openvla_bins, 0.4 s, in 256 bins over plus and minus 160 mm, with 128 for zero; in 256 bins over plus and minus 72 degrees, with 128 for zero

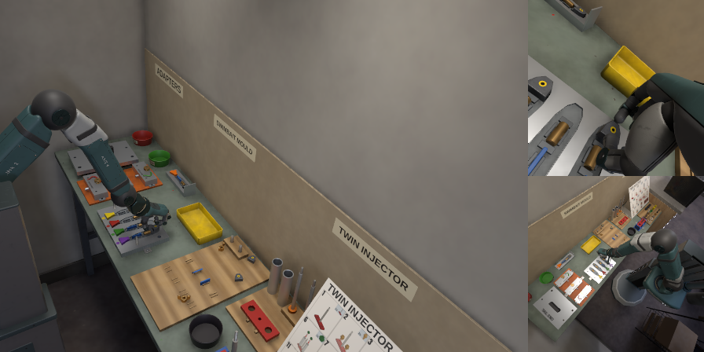R -380 182 1492, -16 78 61, 82 -24 53, 10, tips 17 29 107, 18 63 108, 7 44 63. Base. Camera 1069, 12 -82 -57

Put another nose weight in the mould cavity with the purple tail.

127 131 131 128 128 128 0 128 128 128 128 128 128 128 128 128 128 128 128
